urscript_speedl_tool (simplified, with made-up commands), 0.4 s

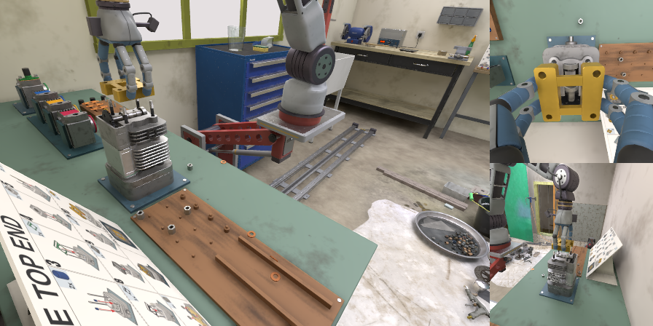R -255 171 576, -1 100 1, 75 1 -66, 79, tips 19 -49 147, 18 46 147, -18 46 147, -18 -49 146. Camera 445, 4 53 85, 100 -7 0

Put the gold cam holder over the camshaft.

speedl(in_tool([0.000, 0.001, 0.033, 0.00, 0.00, 0.00]), a=5)
rq_move(126)
set_thumb([0.000, 0.000, 0.000])
set_index([0.000, 0.000, 0.000])
set_middle([0.000, 0.000, 0.000])
set_ring([0.000, 0.000, 0.000])
